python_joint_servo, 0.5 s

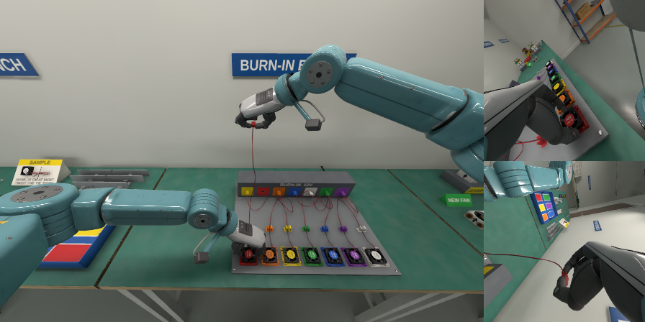R joints 111 30 -81 89 92 -52 -38, 608 -28 316, 58 6 -81, 1 100 8, 2, tips 18 34 106, 19 56 108, 7 45 63. L joints 84 28 -98 109 76 -42 -7, 391 -25 19, 0 -3 -100, -2 100 -3, 24, tips 14 -16 124, 15 -66 125, 7 -45 63. Torso joints 255. Base. Head 0 37. Camera 176 0 516, 80 0 -60, 0 -100 0
right.servo_j([1.932, 0.521, -1.416, 1.553, 1.608, -0.900, -0.659])
right.gripper.move(0.002)
right.move_thumb(0.018, 0.034, 0.106)
right.move_index(0.019, 0.056, 0.108)
right.move_middle(0.007, 0.045, 0.063)
left.servo_j([1.468, 0.482, -1.711, 1.909, 1.329, -0.729, -0.124])
left.gripper.move(0.024)
left.move_thumb(0.014, -0.016, 0.124)
left.move_index(0.015, -0.066, 0.125)
left.move_middle(0.007, -0.045, 0.063)
torso.move(0.255)
base.move(0.000, 0.000, 0.000)
head.move(0.002, 0.643)

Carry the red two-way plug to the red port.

right.gripper.move(0.000)
right.move_thumb(0.019, 0.040, 0.104)
right.move_index(0.021, 0.046, 0.101)
left.servo_j([1.464, 0.483, -1.712, 1.908, 1.325, -0.725, -0.125])
left.gripper.move(0.028)
left.move_thumb(0.013, -0.013, 0.124)
left.move_index(0.015, -0.069, 0.126)
